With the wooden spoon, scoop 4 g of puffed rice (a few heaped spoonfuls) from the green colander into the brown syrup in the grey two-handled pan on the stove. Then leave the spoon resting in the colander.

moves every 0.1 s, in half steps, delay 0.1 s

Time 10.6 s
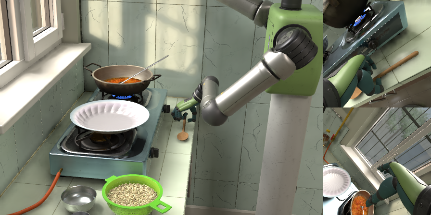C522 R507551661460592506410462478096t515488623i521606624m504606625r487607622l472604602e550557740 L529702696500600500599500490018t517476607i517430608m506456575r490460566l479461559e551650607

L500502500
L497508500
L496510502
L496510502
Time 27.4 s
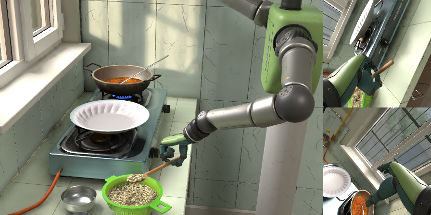C522 R507551661460592506410462478096t515488623i521606624m504606625r487607622l472604602e550557740 L510685572480596481582506443000t518465606i519444607m506455563r490457556l478459551e586600507

hold
L500496503
L501492506500502500500
L500484510500504500500
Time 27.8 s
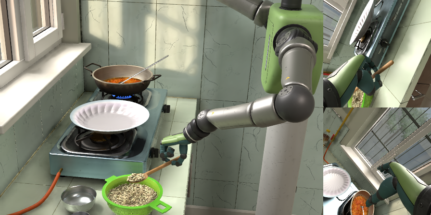C522 R507551661460592506410462478096t515488623i521606624m504606625r487607622l472604602e550557740 L510684572480596481582506443000t518465606i519444607m506455563r490457556l478459551e586600507

L497478516498506499500
L498470524498506496500
L499462530501508496500
L499456538500510497500
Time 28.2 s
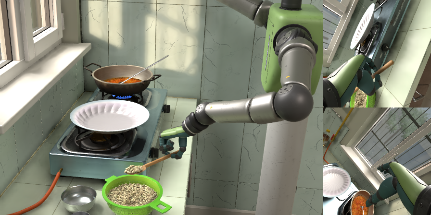C522 R507551661460592506410462478096t515488623i521606624m504606625r487607622l472604602e550557740 L510679576481596482579504439000t518465606i519444607m506455563r490457556l478459551e585599507

L501452545500510497500
L504450555500512497500
L504448561501514498500
L506452565501514498500
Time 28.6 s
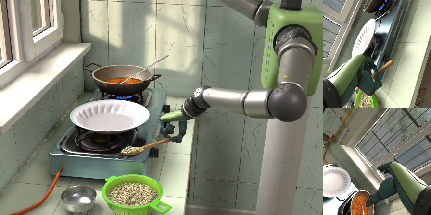C522 R507551661460592506410462478096t515488623i521606624m504606625r487607622l472604602e550557740 L510668587481597483574503433000t518465606i519444607m506455563r490457556l478459551e582600508

L508456569501514498500
L509462574501516498500
L509468577501516498500
L508476579500516500500e441526537
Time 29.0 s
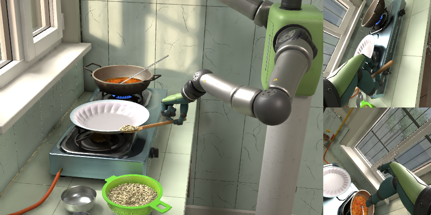C522 R507551661460592506410462478096t515488623i521606624m504606625r487607622l472604602e550557740 L512659603481597487566503425000t518465606i519444607m506455563r490457556l478459551e573604512

L508480579500518500500
L506484580501518498500
L505486582501516498500
L505488582500518500500t504481490
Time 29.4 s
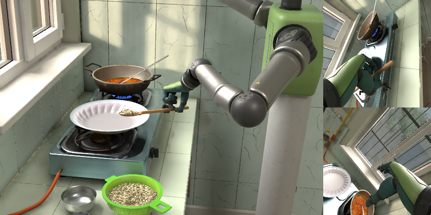C522 R507551661460592506410462478096t515488623i521606624m504606625r487607622l472604602e550557740 L514655618480597489557503418000t518465606i519444607m506455563r490457556l478459551e560611521

L505488579500518500500
L503486581502518501500
L502488579503518500500
L502488579501516498500
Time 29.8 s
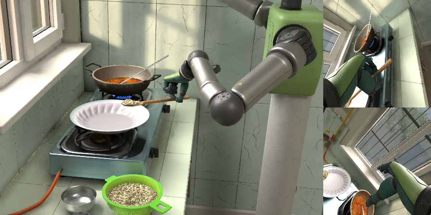C522 R507551661460592506410462478096t515488623i521606624m504606625r487607622l472604602e550557740 L515652639479597493544503410000t520465606i519445607m506455563r490457556l478459551e548616535

L500488578500516500500e452502567
L500486578500518500500
L499486577500518500500
L499488577501518498500
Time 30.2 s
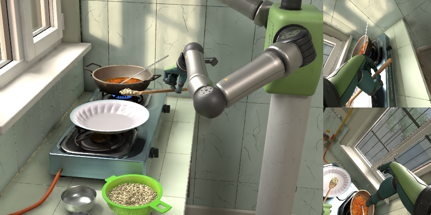C522 R507551661460592506410462478096t515488623i521606624m504606625r487607622l472604602e550557740 L515650654479598495533503406000t521465606i519445607m506455563r490457556l478459551e538617549

L498488578503518500500
L496486577502516501500t501480489
L494486576500516500500
L495486571503516497500
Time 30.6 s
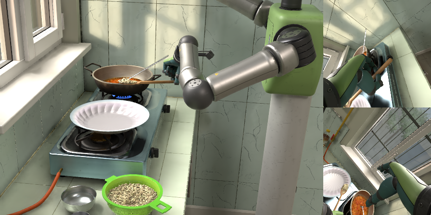C522 R507551661460592506410462478096t515488623i521606624m504606625r487607622l472604602e550557740 L514647673479598499519503402000t520465606i519445607m506455563r490457556l478459551e531617565

L495488569504516495500
L493488565505516497500
L492486563505516497500
L492486560505514494500
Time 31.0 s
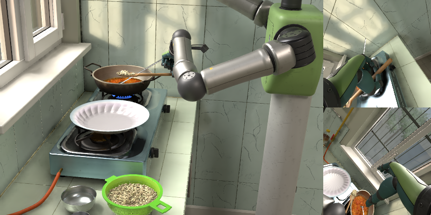C522 R507551661460592506410462478096t515488623i521606624m504606625r487607622l472604602e550557740 L513644688483598504507505400000t520465606i519445607m506455563r490457556l478459551e527616579

L493486556506512492500
L492488550510512490500
L493488543513510490500e500502528
L493488536519508490500
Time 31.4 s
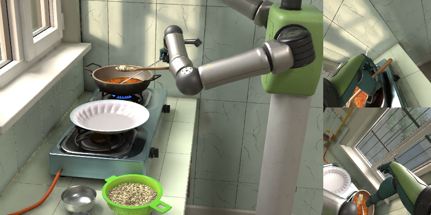C522 R507551661460592506410462478096t515488623i521606624m504606625r487607622l472604602e550557740 L512642701490599511497511401000t520465606i519445607m506455563r490457556l478459551e526615590

L496488527522504489500
L496490517526502488500
L495488512530500489500
L495490506533498488500
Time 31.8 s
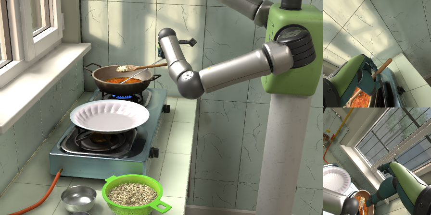C522 R507551661460592506410462478096t515488623i521606624m504606625r487607622l472604602e550557740 L511639707499596528496528404000t520465606i519445607m506455563r490457556l478459551e527619592

L496490502534496487500t500480489
L494492501534496487500
L495492503534494487500
L495490503534494487500
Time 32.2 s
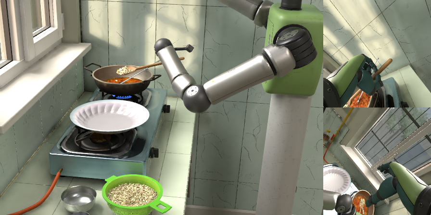C522 R507551661460592506410462478096t515488623i521606624m504606625r487607622l472604602e550557740 L510636709507585552502552414000t520465606i519445607m506455563r490457556l478459551e532630588

L495490503534494487500
L495492503533492486500
L495492503533492486500
L496492505531492487500
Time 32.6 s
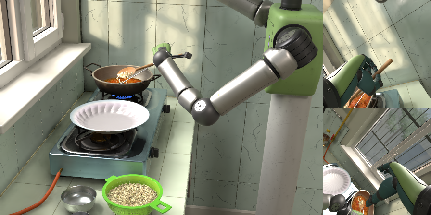C522 R507551661460592506410462478096t515488623i521606624m504606625r487607622l472604602e550557740 L509634710512569572513570430000t520465606i519445607m506455563r490457556l478459551e540641587

L493494505527492489500
L495494503523492491500
L496496502516494493500
L499498502512496495500
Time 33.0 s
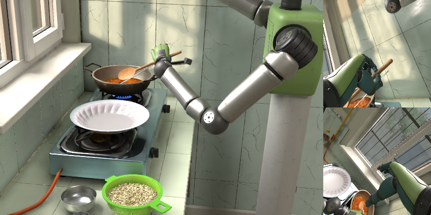C522 R507551661460592506410462478096t515488623i521606624m504606625r487607622l472604602e550557740 L508632711513552584523581446000t520465606i519445607m506455563r490457556l478459551e549651591

L499498502508498496500
hold
hold
hold
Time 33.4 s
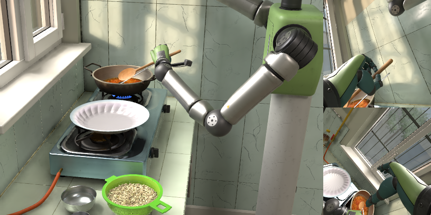C522 R507551661460592506410462478096t515488623i521606624m504606625r487607622l472604602e550557740 L508631712513548587526583451000t520465606i519445607m506455563r490457556l478459551e552654593

hold
hold
L502496491496500502500
L504490483492498501500e477480462
